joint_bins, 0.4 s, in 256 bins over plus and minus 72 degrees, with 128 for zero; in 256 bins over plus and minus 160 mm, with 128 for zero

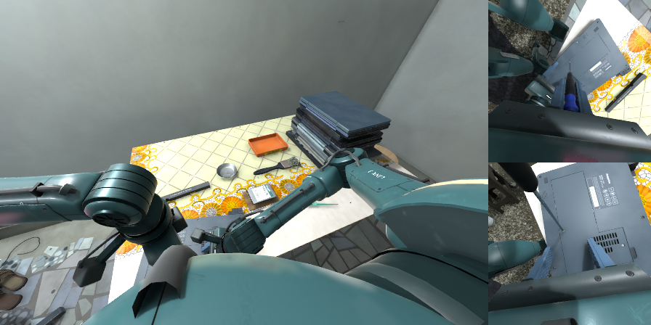R joints 59 31 -108 126 28 -51 35, 264 32 39, 15 56 -82, 97 -25 1, 66. L joints 87 30 -92 135 86 -89 -145, 268 71 191, 0 0 -100, 94 33 0, 17. Torso joints 383. Base. Head -20 45. Camera 106 -28 573, 66 -24 -71, -34 -94 0

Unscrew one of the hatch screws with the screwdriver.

128 128 128 128 128 128 128 152 127 128 127 128 126 128 123 0 128 128 128 128 128 128
